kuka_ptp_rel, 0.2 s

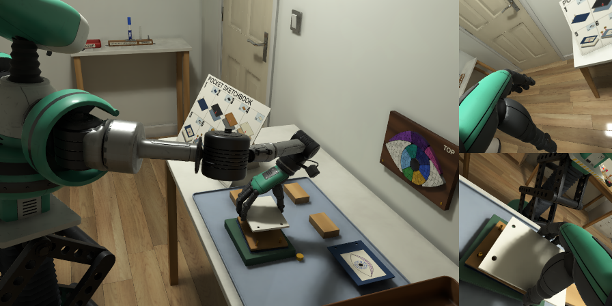R joints 94 51 -103 59 -61 105 40, 473 -377 83, -3 -1 -100, -85 53 2, 96, tips 3 -7 122, 23 106 122, 3 105 122, -15 105 119, -29 106 101. L joints 7 75 50 113 83 -104 12, 383 457 387, 0 0 -100, -100 0 0, 96, tips 15 12 123, 21 -106 124, 4 -106 125, -13 -107 122, -28 -104 102. Torso joints 226. Base. Camera -329 -978 771, 66 60 -45, 69 -72 3

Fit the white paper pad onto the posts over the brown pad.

R: PTP_REL {A1 -1.00, A2 0.12, A3 0.03, A4 0.15, A5 0.24, A6 -1.30, A7 0.27}
R: GRIP(83.5)
L: PTP_REL {A1 0.03, A2 -0.02, A3 0.06, A4 0.10, A5 0.02, A6 -0.08, A7 0.07}
